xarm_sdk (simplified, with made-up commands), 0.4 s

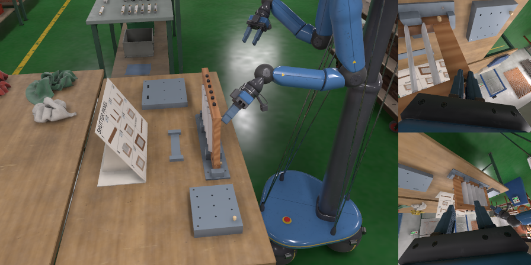R 403 -163 341, 25 69 -68, -94 34 0, 45. L 376 400 250, 50 60 -62, -34 80 49, 11. Base. Camera 121 1463 982, 26 -77 -59, -95 -31 -2
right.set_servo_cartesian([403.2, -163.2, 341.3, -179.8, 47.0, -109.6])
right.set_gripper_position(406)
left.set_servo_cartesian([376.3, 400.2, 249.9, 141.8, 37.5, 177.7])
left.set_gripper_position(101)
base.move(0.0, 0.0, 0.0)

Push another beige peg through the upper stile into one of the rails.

left.set_servo_cartesian([376.2, 400.3, 249.9, 141.8, 37.4, 177.7])
left.set_gripper_position(218)
base.move(0.1, 0.0, 0.0)
